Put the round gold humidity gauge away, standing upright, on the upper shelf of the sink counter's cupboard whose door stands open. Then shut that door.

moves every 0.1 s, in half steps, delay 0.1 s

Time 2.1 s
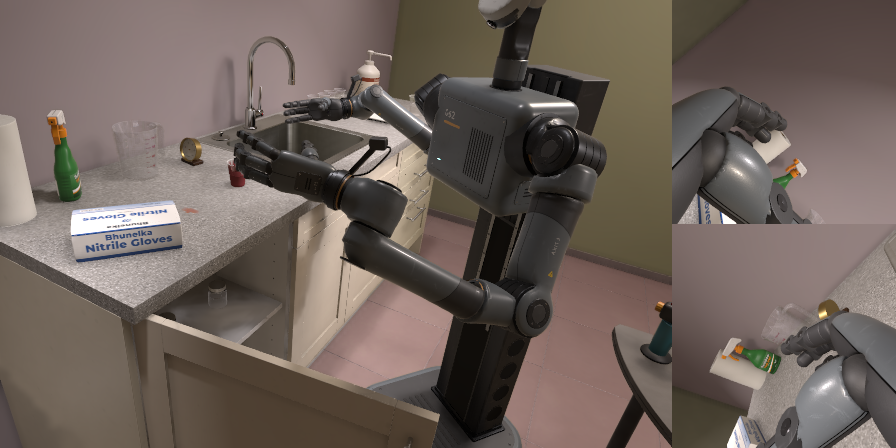C526 R484581604451495413414521547096t517487622i529606624m506607625r482607621e609612602 L479560453456491590589512544096t517513622i529394624m506393625r482393621e593621430

hold
R489508511501504496500t500506502i499494501m500494500r501494500
R471518529501512490500t500511502i499489501m500488500r501488500
R455528544502518484500t500512501i499489501m500488500r501488500
R444536553504524478500t500512500i499488500m500488500r501489500
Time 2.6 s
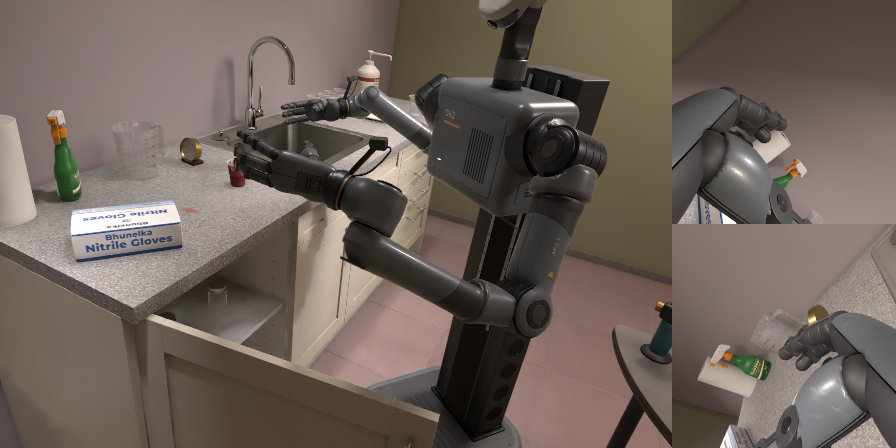C526 R480584608446498416418525552086t517495624i528597625m506599625r483598621e607611605 L479560453456491590589512544096t517513622i529394624m506393625r482393621e593621430

R438536551504526476500t500510500i500495500m500489500r501490500
R436532545504528476500t500504500i500496500m500495500r500495500
R437528539504528476500t500502500m500499500r500496500
R439526533504528476500t500509500i500495500m500499500
